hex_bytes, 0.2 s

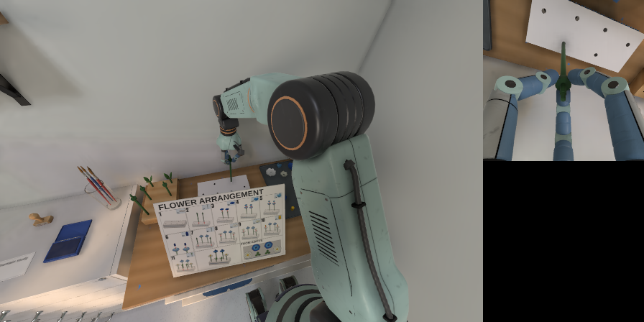R -50 501 486, -1 100 1, -100 -1 -3, 13, tips 0 -15 146, 13 7 146, -13 7 146. Base. Camera 1509, 0 72 69, 100 0 0

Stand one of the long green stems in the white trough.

7FC7FE8B0800800800FEF800800800800800800800800800800800800
